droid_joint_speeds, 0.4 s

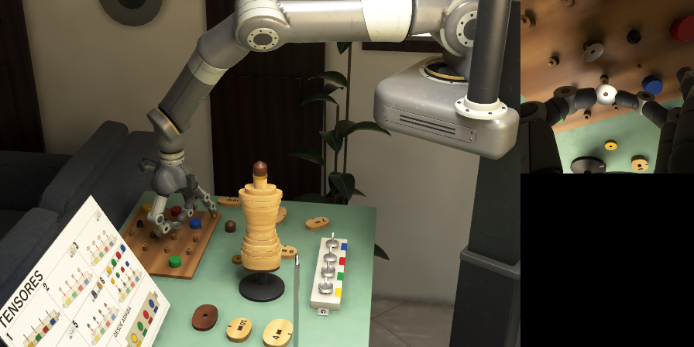R joints -45 83 -33 72 43 48 67, 630 259 52, 1 0 -100, 6 -100 0, 22, tips 0 -25 158, 30 99 174, 0 20 160, -30 109 169. Torso joints 970. Base. Camera -520 1336 981, 56 -69 -45, -78 -63 -1

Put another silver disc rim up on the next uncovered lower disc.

[-0.13, -0.38, 0.13, 0.85, 0.44, -0.41, 0.10, 0.96, 0.000, 0.000, 0.000, 0.000, -0.008, 0.002, 0.000, 0.000, 0.000, 0.000, -0.003, 0.001, 0.000, 0.000, 0.000, 0.000]
